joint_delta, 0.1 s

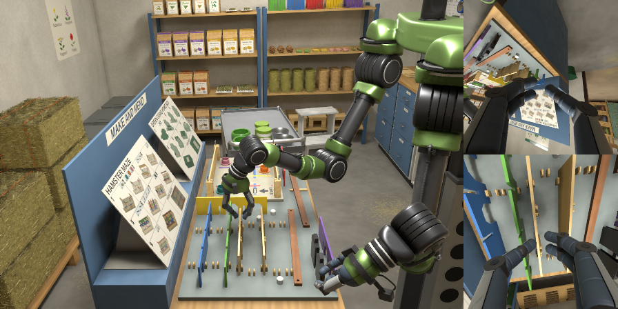R joints -29 27 93 -17 -90 -153, 583 36 1015, -10 1 -99, -99 4 10, 13, tips 0 -15 145, 12 14 146, -12 14 146. L joints 61 8 130 40 -98 -154, 406 469 1118, 46 -50 -73, 67 74 -8, 13, tips 0 15 146, 12 -14 146, -12 -15 147. Torso joints 682. Base. Camera 584 1116 1710, 2 -91 -40, -100 0 -4

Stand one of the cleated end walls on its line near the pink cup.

R501499502501500500500t500500499i500500500m500500500 L500499502500500501501t500500500i500499500m500500500 B503510500
